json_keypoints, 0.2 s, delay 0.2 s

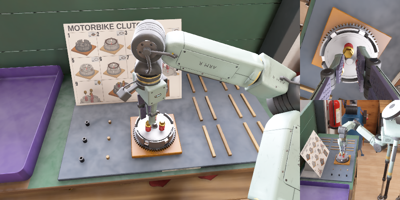R 600 145 132, 0 0 -100, 90 43 0, 21. Camera 225 178 590, 69 -7 -72, -9 -100 0
{"arm": {"points": [600.2, 145.4, 252.0, 581.9, 136.4, 131.9, 618.8, 154.1, 132.0]}}

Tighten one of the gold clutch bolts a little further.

{"arm": {"points": [594.5, 148.4, 244.9, 582.0, 132.4, 124.9, 607.4, 164.5, 124.9]}}
